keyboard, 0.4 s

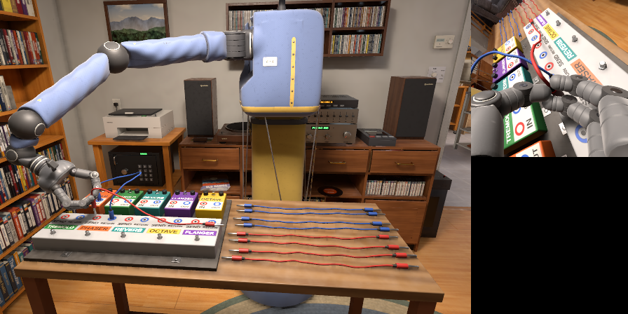R -451 413 808, 83 55 -11, -43 50 -75, 0, tips 0 -9 158, 15 9 161, -15 1 158. Base. Camera 537, 0 33 95, 100 1 0

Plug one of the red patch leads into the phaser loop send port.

> d2 f7 w1
